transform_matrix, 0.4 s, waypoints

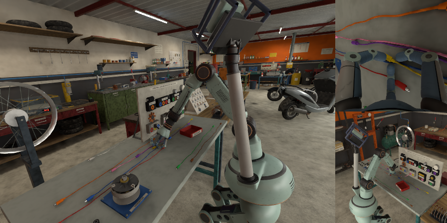R 456 226 810, 28 54 -79, -36 -71 -61, 22, tips 0 -19 133, 16 9 133, -17 9 133. Base. Camera -240 876 1333, 63 -72 -28, -76 -65 -5
matrix: 0.891 -0.356 0.281 0.456 -0.454 -0.708 0.541 0.226 0.006 -0.610 -0.792 0.810; gripper: 0.022; thumb: 0.000 -0.019 0.133; index: 0.016 0.009 0.133; middle: -0.017 0.009 0.133
base: 0.000 0.000 0.000

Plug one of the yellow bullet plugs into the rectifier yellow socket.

matrix: 0.891 -0.355 0.282 0.456 -0.454 -0.708 0.541 0.225 0.007 -0.611 -0.792 0.808; gripper: 0.023; thumb: 0.000 -0.020 0.133; index: 0.017 0.010 0.132; middle: -0.016 0.010 0.132
